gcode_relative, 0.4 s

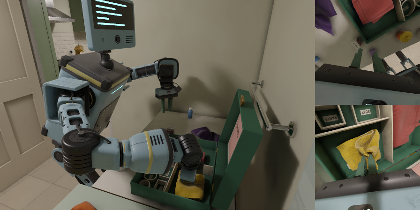R 574 -315 876, 8 43 -90, 17 88 44, 7. L 432 10 1014, 0 0 -100, -82 -58 0, 30. Base. Camera 546 -884 1389, -17 92 -36, 98 18 0

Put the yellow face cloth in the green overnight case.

T1 G91 G1 X-4.0 Y-23.8 Z-21.8 A5.6 B-0.9 C-0.2 S7.2
